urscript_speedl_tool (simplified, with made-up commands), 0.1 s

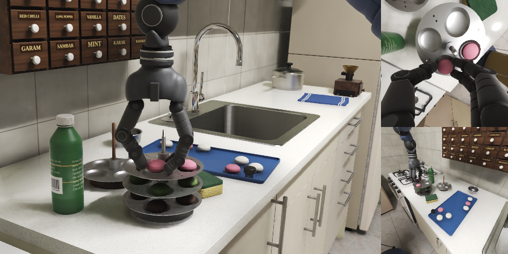R -55 271 783, 1 100 0, 100 -1 0, 30, tips 0 -27 176, 15 26 178, -15 25 178. Camera 1307, 1 25 97, 100 -4 0

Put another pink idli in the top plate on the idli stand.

speedl(in_tool([0.001, 0.000, 0.000, 0.00, 0.00, 0.00]), a=5)
rq_move(229)
set_thumb([0.000, 0.000, 0.000])
set_index([0.000, 0.000, 0.000])
set_middle([0.000, 0.000, 0.000])
